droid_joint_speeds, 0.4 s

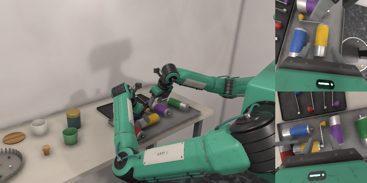R joints 58 33 -57 105 -138 100 65, 652 -172 100, 43 -9 -90, -19 -98 0, 54. L joints 55 10 -48 76 -104 86 -53, 642 -56 64, -13 -59 -79, -98 20 1, 68. Torso joints 587. Base. Camera 1 798 676, 57 -72 -41, -78 -63 3

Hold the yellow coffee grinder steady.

[0.00, 0.00, 0.00, 0.00, 0.00, 0.00, 0.00, 0.51, -0.07, -0.10, -0.09, -0.12, -0.08, -0.15, -0.06, 0.38, 0.000, 0.000, 0.000, 0.000]
